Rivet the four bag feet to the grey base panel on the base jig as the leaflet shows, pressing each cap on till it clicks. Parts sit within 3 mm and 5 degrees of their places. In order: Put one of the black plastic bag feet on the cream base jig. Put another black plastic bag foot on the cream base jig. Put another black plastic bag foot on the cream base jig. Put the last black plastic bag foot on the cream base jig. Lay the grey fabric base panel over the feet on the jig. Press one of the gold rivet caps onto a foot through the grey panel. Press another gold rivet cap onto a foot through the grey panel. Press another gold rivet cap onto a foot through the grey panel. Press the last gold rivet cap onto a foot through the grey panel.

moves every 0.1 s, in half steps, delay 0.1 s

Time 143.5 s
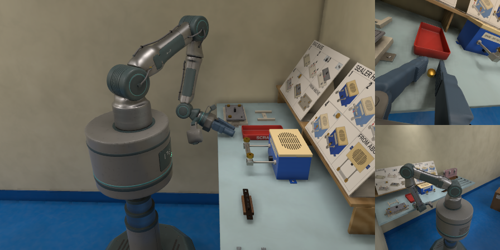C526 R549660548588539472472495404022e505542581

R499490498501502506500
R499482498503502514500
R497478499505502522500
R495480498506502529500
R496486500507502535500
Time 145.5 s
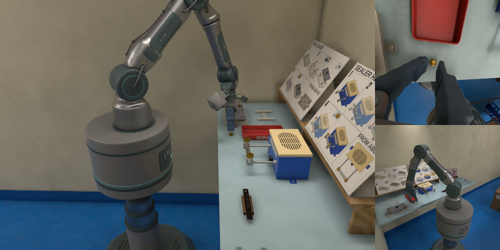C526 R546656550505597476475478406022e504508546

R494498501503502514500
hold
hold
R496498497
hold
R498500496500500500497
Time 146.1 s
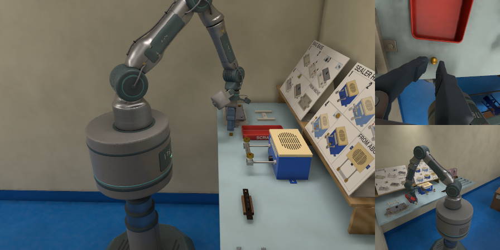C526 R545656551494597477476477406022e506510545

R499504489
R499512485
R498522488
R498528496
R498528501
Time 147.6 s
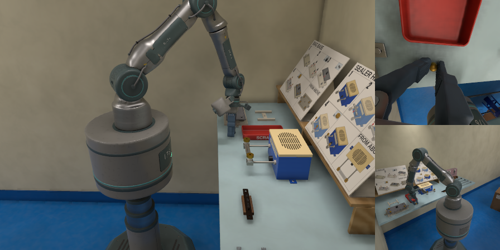C526 R545663549494597477476476406016e511515546

hold
hold
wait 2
R498486501
R499468503
R506446515
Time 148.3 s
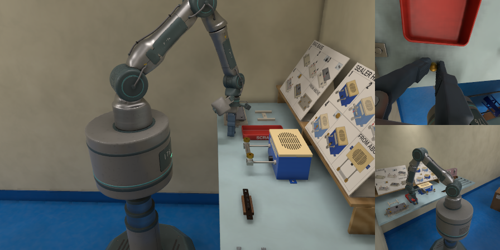C526 R546662549494597477476476406016e510515546

R513436529
R525432552498500501500
R532436567
R537452580
R540470585500500500500
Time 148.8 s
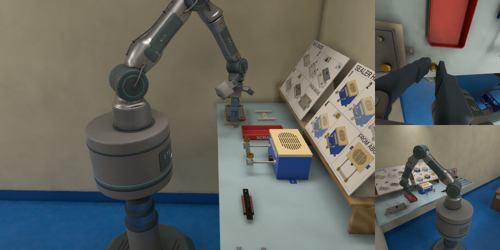C526 R550648559494597476476475406016e504509547

R541488584
R539496579500500500500
R532498567500500500500
R525498557
R515506537
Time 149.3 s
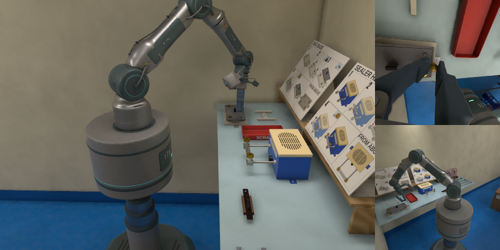C526 R561645580493597475476474407016e506517556

R508514520500498500500
R503514505
R501504502
hold
hold
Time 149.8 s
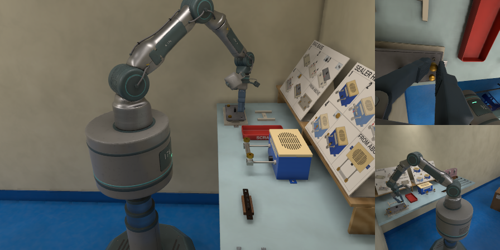C526 R562647585493596475477474406016e508522560

R502506490
R505516484
R504524487
R501526493
R497522499
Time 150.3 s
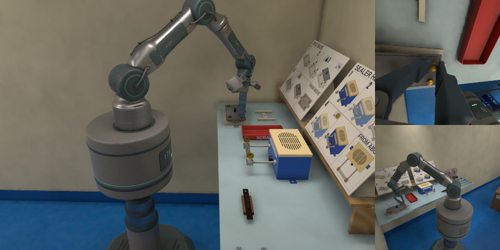C526 R564651583493596475477474406016e510523560

R497514499
hold
hold
R497498499
hold
hold
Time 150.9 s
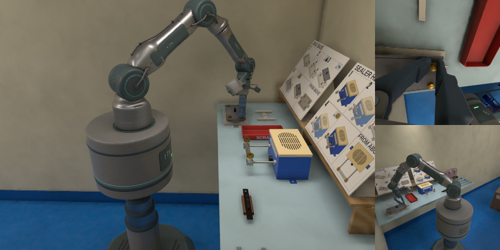C526 R563654583493596475477474406016e511525560

R499502498
R499508498
R497512499
R497512499
R497516499
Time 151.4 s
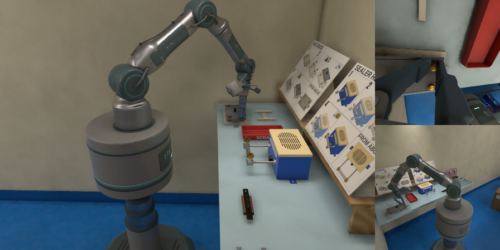C526 R564655583493597475477474406016e511526561

R497522499
hold
R497518499
R497506499
R496492497
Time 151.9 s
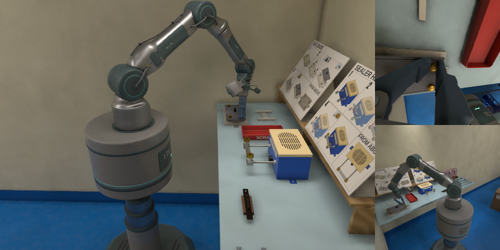C526 R563656583493596474477474406016e512527561

R496490497
hold
hold
hold
hold
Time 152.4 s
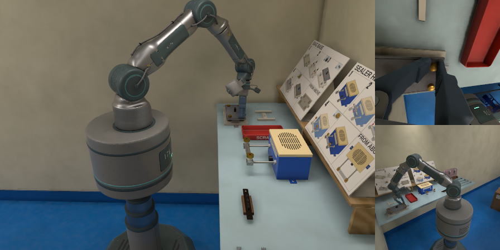C526 R563655583493596474477473406016e511526561

hold
hold
R497494499
hold
hold
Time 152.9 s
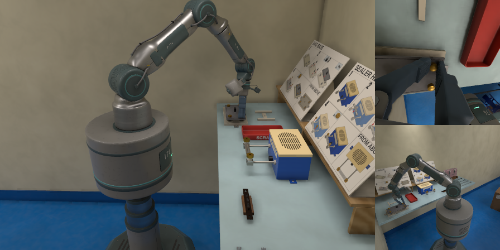C526 R563655583493596474477473406016e511526561

hold
hold
R499496498502500499510
R499496498502500499507
hold
hold
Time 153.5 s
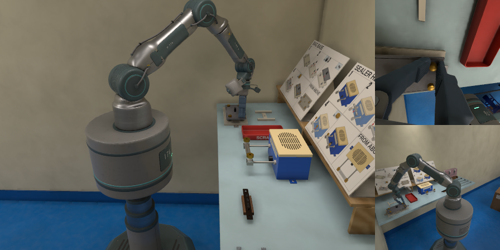C526 R563654583494597475477474406023e511525560

R497498499
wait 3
R497480499
R497458499
R497430499
R497416499
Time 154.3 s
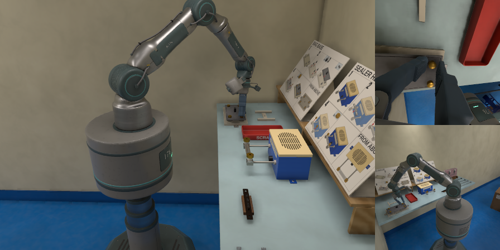C526 R563651583493597475477474406023e510523560

R499410498
R499414498
R499426498
R497440499
R497466499
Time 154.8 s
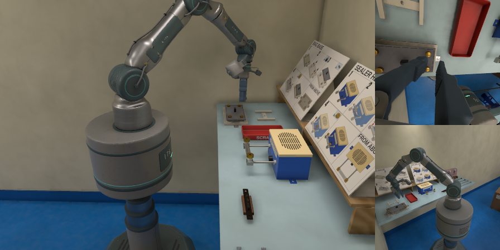C526 R564631583494597475477474406023e503513555

R497486499
hold
hold
R496496497
hold
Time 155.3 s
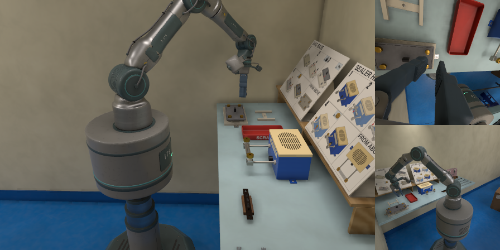C526 R564627583493597475477474406023e502511554

hold
hold
hold
hold
hold
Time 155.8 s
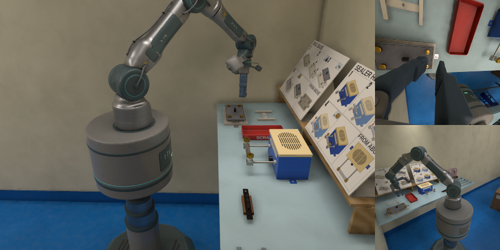C526 R563627583493597475477474406023e502511554

done
